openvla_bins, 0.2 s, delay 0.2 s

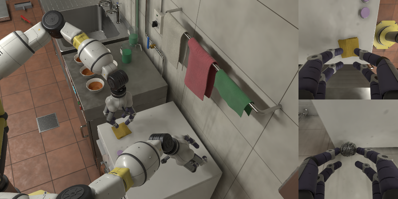R 251 300 1481, 59 32 74, -40 -68 61, 57, tips 30 -41 235, 29 42 235, -29 39 234, -29 -39 234. L -177 125 1677, -4 68 74, -91 27 -30, 38, tips 30 32 234, 29 -32 235, -29 -31 234, -29 31 235. Camera 2262, 4 -68 -74

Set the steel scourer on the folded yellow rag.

98 113 140 128 128 128 52 128 128 128 128 128 128 128 128 128 128 128 128 118 93 123 128 128 128 49 128 128 128 128 128 128 128 128 128 128 128 128
